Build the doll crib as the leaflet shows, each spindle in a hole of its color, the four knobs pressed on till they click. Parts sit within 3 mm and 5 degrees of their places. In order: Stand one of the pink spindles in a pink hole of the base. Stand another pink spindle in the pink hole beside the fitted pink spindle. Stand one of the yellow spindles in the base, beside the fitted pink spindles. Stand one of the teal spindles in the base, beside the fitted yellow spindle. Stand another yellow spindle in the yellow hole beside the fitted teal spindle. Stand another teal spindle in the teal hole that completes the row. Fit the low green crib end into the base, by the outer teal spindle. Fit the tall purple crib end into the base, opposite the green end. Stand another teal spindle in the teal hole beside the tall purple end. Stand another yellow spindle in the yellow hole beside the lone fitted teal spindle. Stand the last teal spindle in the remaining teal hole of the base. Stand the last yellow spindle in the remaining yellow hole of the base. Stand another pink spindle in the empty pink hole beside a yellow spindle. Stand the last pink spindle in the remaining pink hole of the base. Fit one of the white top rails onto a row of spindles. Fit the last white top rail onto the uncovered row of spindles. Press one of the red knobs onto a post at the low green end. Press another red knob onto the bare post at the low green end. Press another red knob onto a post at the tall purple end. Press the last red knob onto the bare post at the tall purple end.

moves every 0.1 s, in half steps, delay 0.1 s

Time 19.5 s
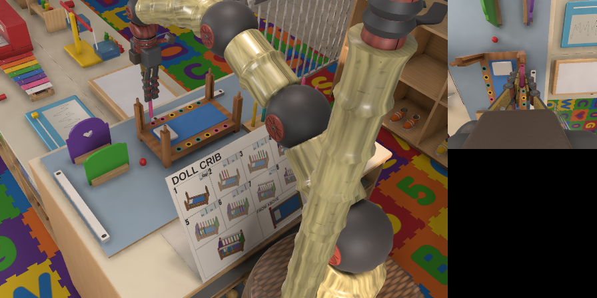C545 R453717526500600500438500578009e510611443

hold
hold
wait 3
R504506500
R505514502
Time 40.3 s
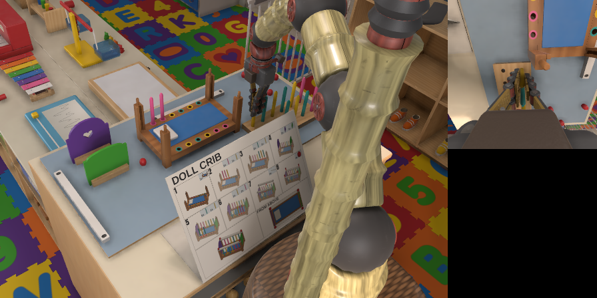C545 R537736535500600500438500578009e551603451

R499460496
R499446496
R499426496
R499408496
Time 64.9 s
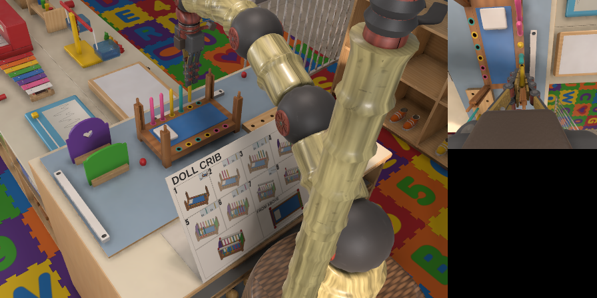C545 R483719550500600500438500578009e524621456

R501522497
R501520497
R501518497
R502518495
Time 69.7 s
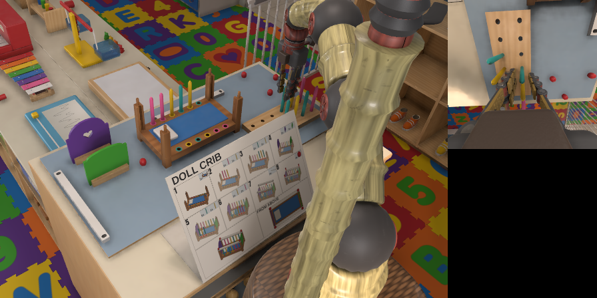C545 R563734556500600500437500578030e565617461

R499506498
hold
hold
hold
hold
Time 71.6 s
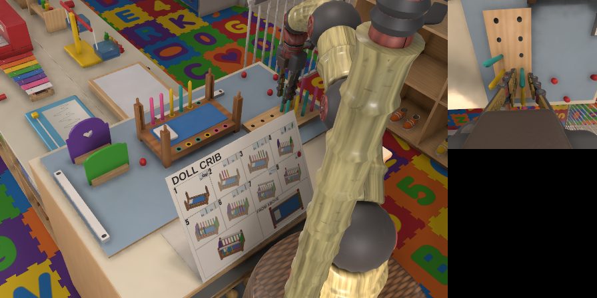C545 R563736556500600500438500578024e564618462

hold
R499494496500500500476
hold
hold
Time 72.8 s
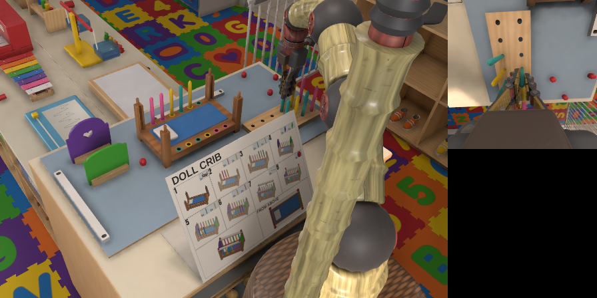C545 R563731556500600500438500578009e564616461

R471434498
R448434498
R428436497
R415438495
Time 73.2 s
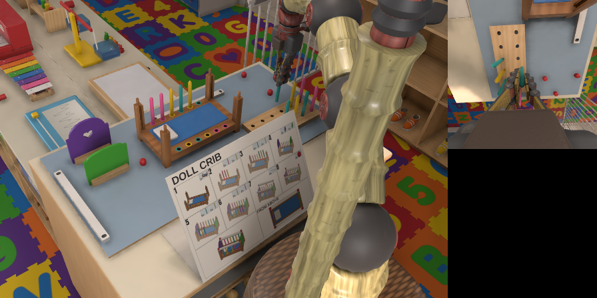C545 R555718556500600500438500578009e561610458

R409442495
R407448496
R407450496
R407452496
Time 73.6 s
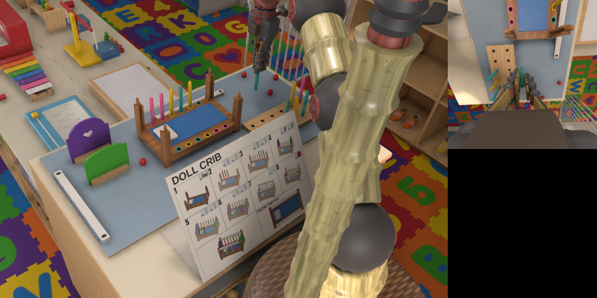C545 R535706556501600500438500578009e552606456

R404456495
R402458496
R401464496
R402472496
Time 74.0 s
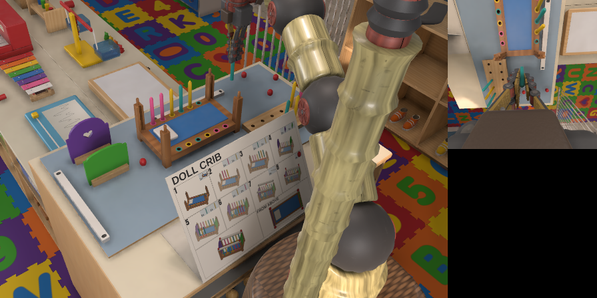C545 R514698556501600500438500578009e542607455

R404486495
R418506496
R435530496
R456552497
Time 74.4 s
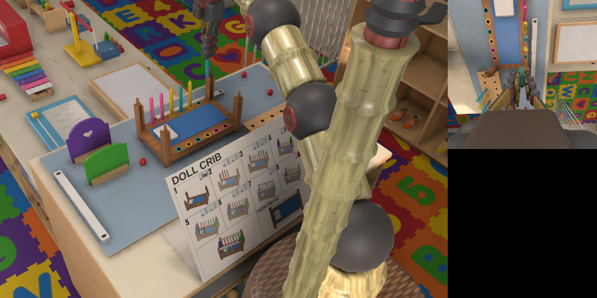C545 R495697556501600500438501578009e531615456

R477572496
R492574496
R500562496
R500542496
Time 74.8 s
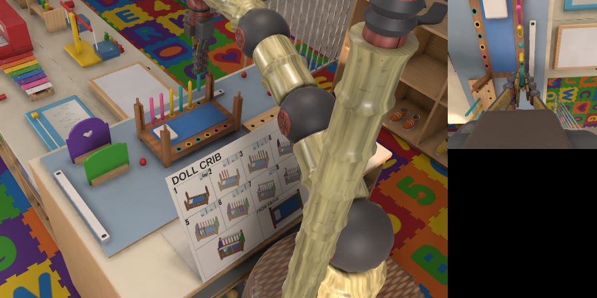C545 R490713556501600499438501578009e528623458

R500526496
R500512496
R501502497
hold
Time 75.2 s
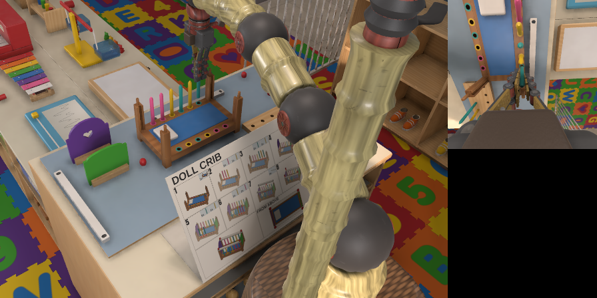C545 R490719556500600500438500578009e527626459

R502496495
hold
hold
hold
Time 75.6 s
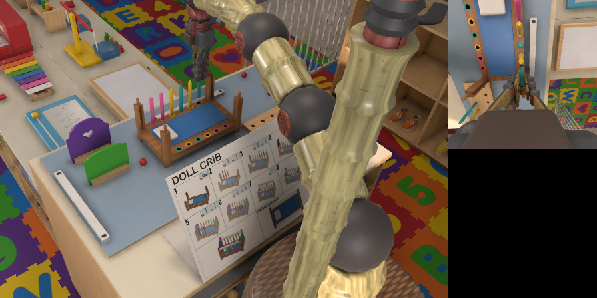C545 R490719556500600500438500578009e527625459

hold
hold
R502496495
hold
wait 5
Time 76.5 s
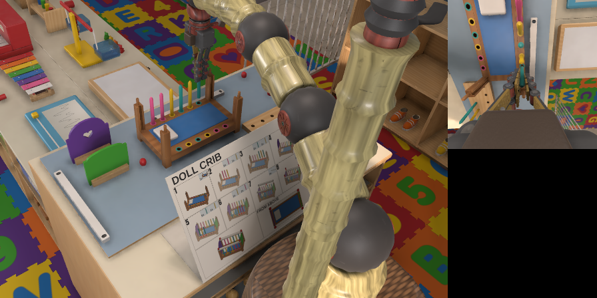C545 R490719555500600500438500578009e527625459

R501504497
R501514497
R500522496
R500522496
R500520496
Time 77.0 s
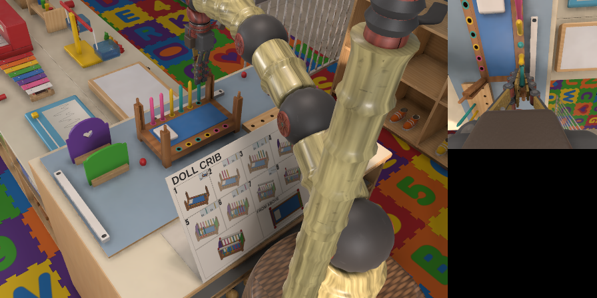C545 R490722556500600500438500578009e527627460

R500520496
R502522495
R502526495
R502528495
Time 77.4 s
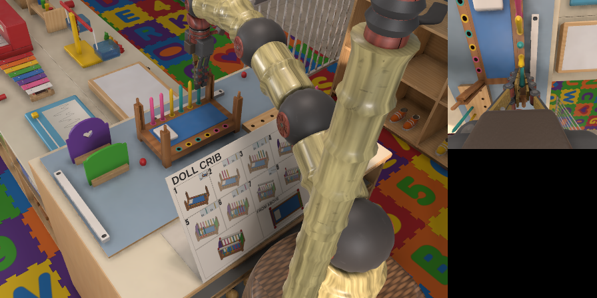C545 R490726555500600500438500578009e527629460

R502528495
R502524495
R502520493
R502522493
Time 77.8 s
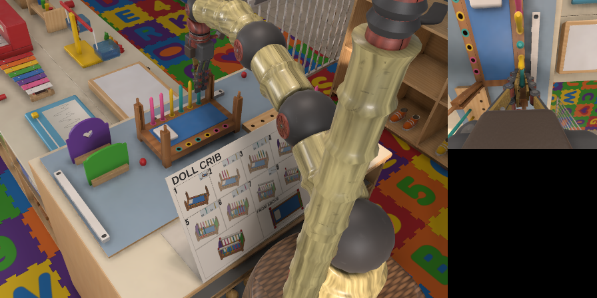C545 R490730555500600500438500578009e527631461

hold
hold
R502516495
R502510495
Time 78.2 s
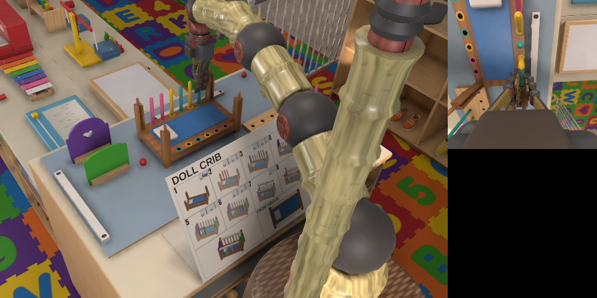C545 R490730555500600500438500578009e527632461

R500504496
R500500496500500500512
hold
hold
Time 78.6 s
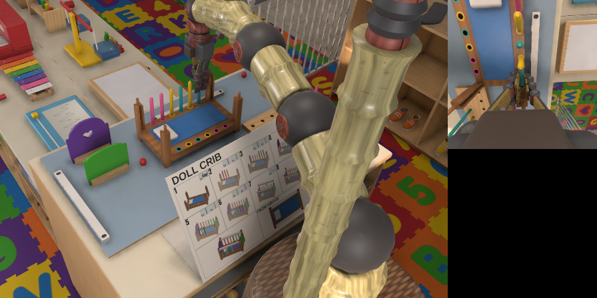C545 R490730556501600500438501578009e527632461

hold
hold
hold
R502492495
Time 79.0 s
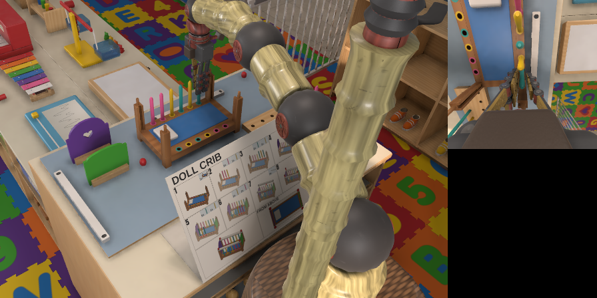C545 R490730556500600500438500578021e527631461

R502484495
R500472496
R500450496
R497430491
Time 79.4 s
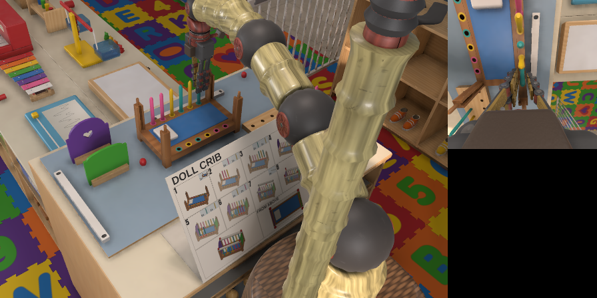C545 R490728555500600500438500578021e527629460

R488414479
R477408466500500500509
R462420448
R447440432
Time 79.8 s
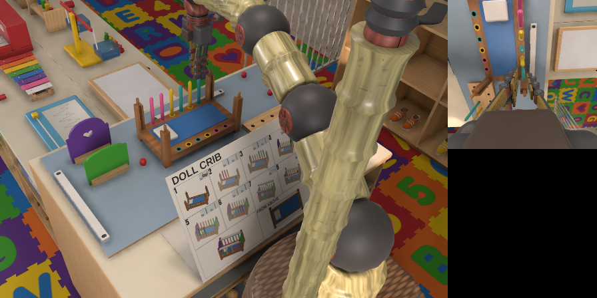C545 R487711552500600500438500578021e527618456

R437464421
R433480418
R435496415
R435502415
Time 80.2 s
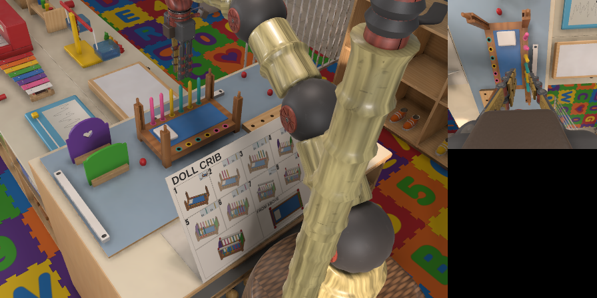C545 R475703536500600501438500578030e521605445

R435508415
R435512417
R436516419
R438520418
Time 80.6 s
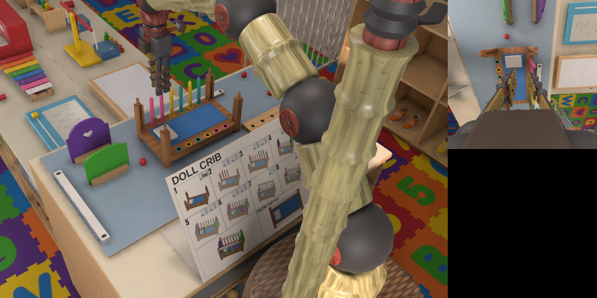C545 R460705518501600501438500578030e515598435

R438522418
R438524418
R439526420
R439524422
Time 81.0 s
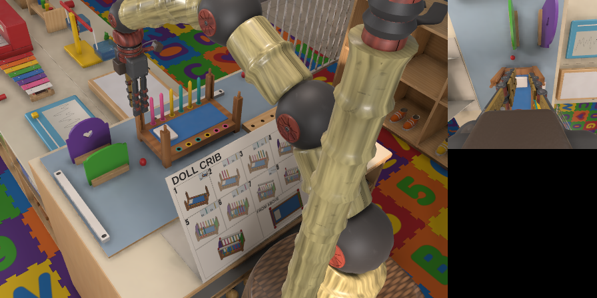C545 R446711500501600501438500578030e508596427

R443528425
R447528432
R458526445
R472524459
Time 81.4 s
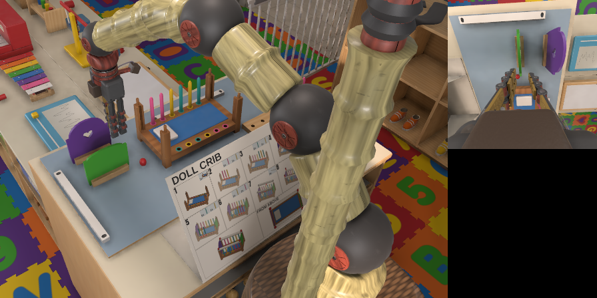C545 R432717484501600501438500578030e500597421

R487520475
R496516489
R501506497
hold
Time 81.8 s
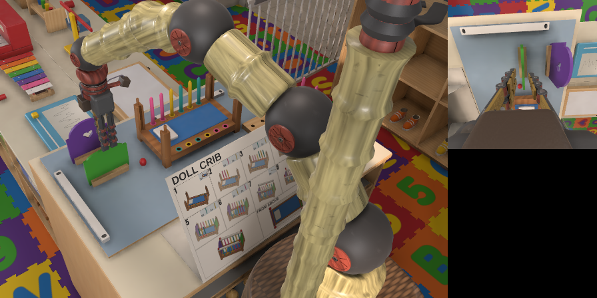C545 R428722478501600500438500578030e497599419

hold
hold
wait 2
R503496501
R505496502
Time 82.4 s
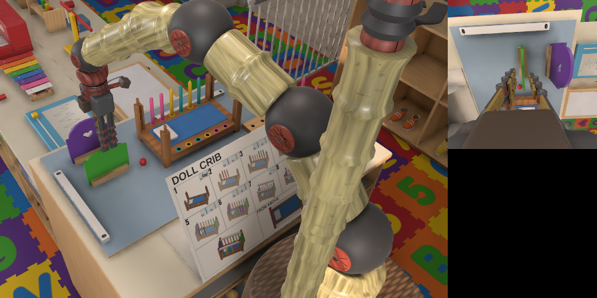C545 R428723478501600500438500578030e497599419

hold
hold
hold
R505502502
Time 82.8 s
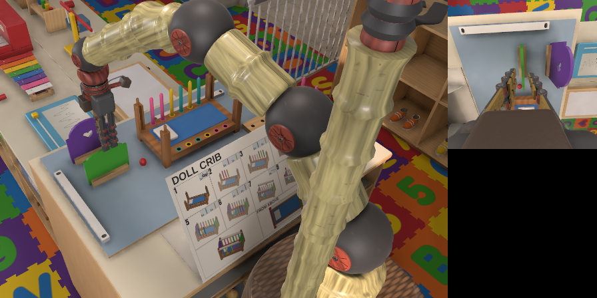C545 R428723479500600500438500578030e497599419

R507510506
R509524507
R508534505
R506538504
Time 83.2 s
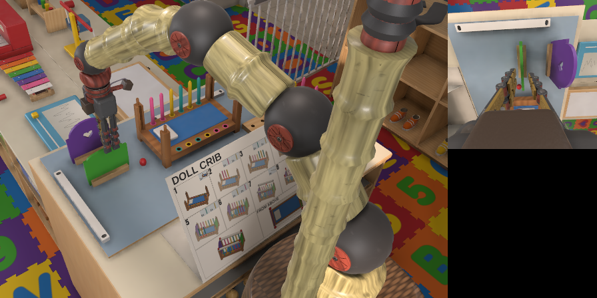C545 R429727480501600500437500578030e497601420

R503534501
R504524499
R504514499
hold
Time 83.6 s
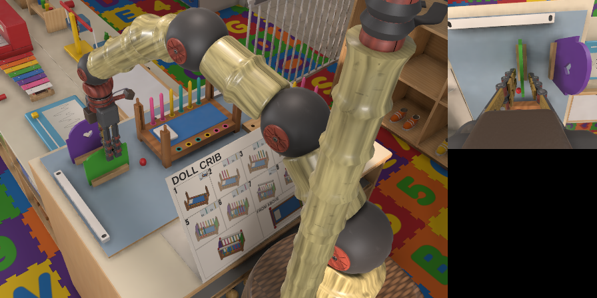C545 R429734480501600500437500578030e495605422

hold
R502496499500500500470
Re491504510
hold
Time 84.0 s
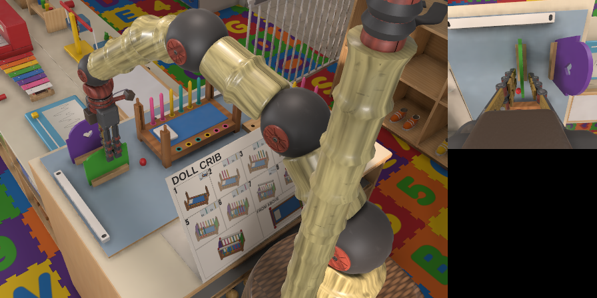C545 R429735480501600500438500578030e495606422

hold
hold
hold
hold
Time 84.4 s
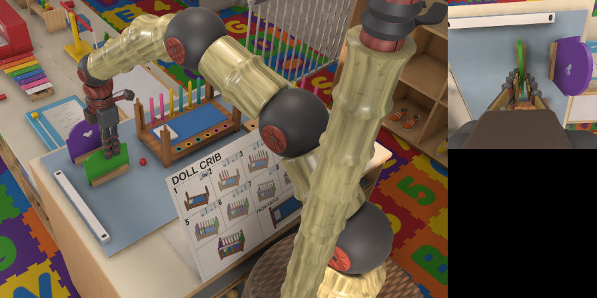C545 R429735480501600500437500578009e495605423

hold
hold
hold
R504494499
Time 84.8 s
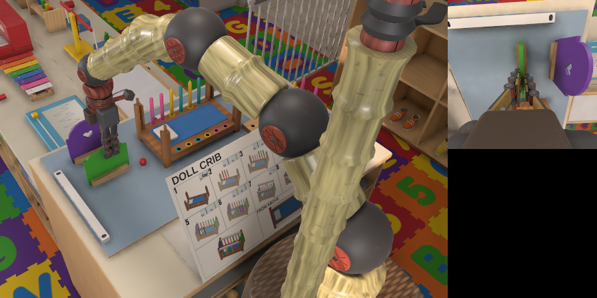C545 R429735480501600500437500578006e495606423

R504484499
R502472499
R502456499
R504442500501502502500
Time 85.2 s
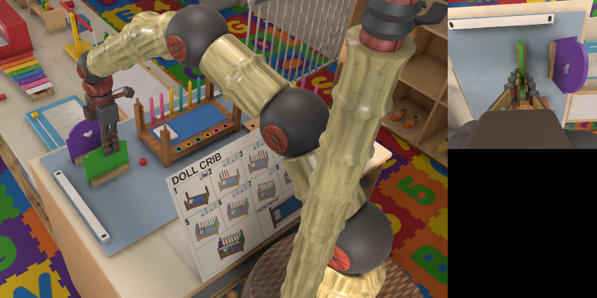C545 R429731480501600500437500578006e495604422

R508424504
R515414507500506500500
R534414522500516500500
R552424536498526501500
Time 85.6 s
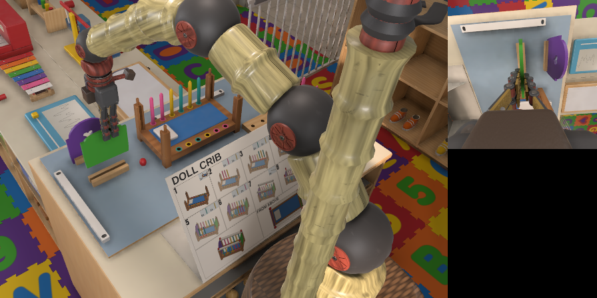C545 R431715482500600501441499580006e500596419

R562438545498532501500
R566450550499536498500
R569462549499536498500
R567466550500534500500
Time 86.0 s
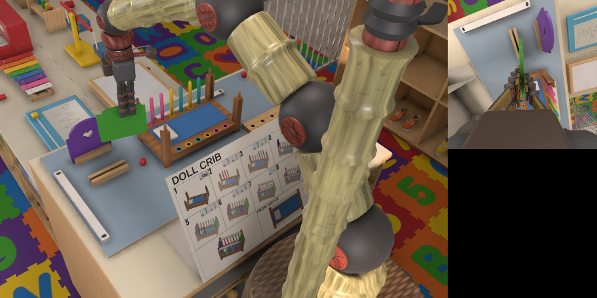C545 R444703492500600500462500593006e508589421

R569470547500536500500
R569470549502536499500
R569474549502536499500
R567474550500536500500
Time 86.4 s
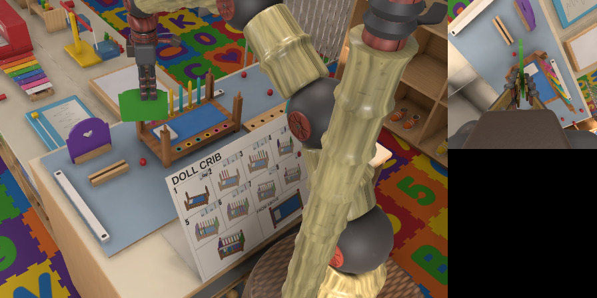C545 R459698503500600501488499599006e516586424

R567476550500534500500
R567478550500534500500
R569478549500536500500
R569478549500536500500
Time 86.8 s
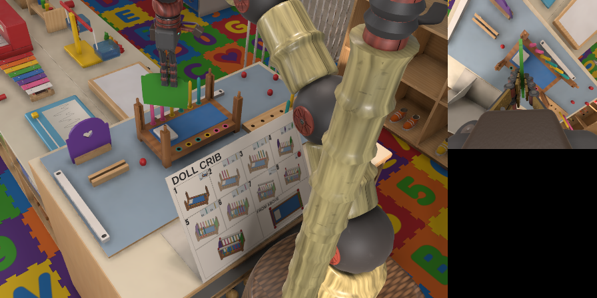C545 R473693514500600500515500599006e523586429

R569480547500534500500
R567482548502534499500
R567482550502536499500
R567482550500536500500
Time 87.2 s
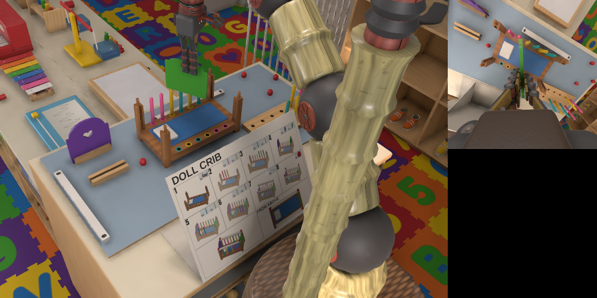C545 R487690525500600500541500591006e530586434

R567484548500536500500
R567486548500534500500
R566488546502534499500
R561490544502532499500
